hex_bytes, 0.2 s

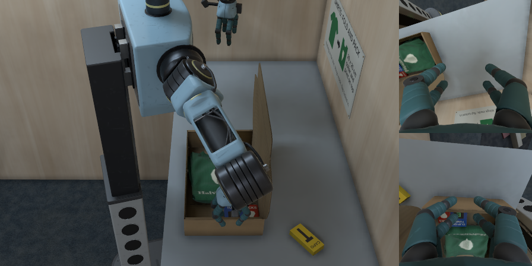R 75 1103 894, -1 100 1, -100 -1 -6, 29, tips 19 -22 131, 19 22 131, -19 22 131, -19 -22 131. L 86 864 1517, 0 100 0, 27 0 96, 69, tips 18 42 131, 19 -42 131, -19 -43 131, -19 43 131. Base. Camera 1222, -1 66 75, 100 1 0

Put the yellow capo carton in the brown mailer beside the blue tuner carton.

9FB7608017F38177A3A9B8007D68008008228018008228018007DE80080080080080080080062E800800800800800800800800800800800800800800800
